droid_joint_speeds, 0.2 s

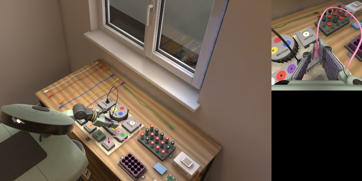R joints -115 71 80 142 84 59 11, 593 104 902, 65 -46 -61, -58 -82 0, 12. Torso joints 617. Base. Camera -35 -614 2170, 52 47 -71, 70 -71 4

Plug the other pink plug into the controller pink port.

[0.37, -0.05, 0.34, -0.07, 0.58, -0.22, -0.31, 0.92, 0.000, 0.000, 0.000, 0.00]
